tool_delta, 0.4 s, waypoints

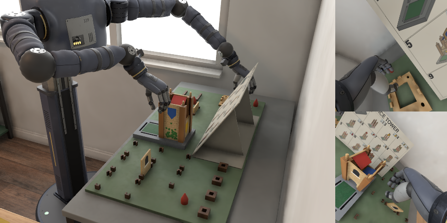R -26 576 1086, 2 100 -1, 97 -2 -23, 16, tips 15 31 125, 21 63 125, 4 62 126, -13 63 122, -28 65 109. L 376 697 1477, 2 100 -1, -93 2 36, 40, tips 15 -19 124, 21 -74 125, 4 -75 125, -12 -75 122, -27 -77 109. Base. Camera 784, 1 48 88, 100 -2 0

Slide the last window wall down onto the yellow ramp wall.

R379493584502501505501t500500500i500500500m500500500r500499500l500500500 L500500500500500500499t500500500i500500500m500500499r500500500l500500500 B500500500
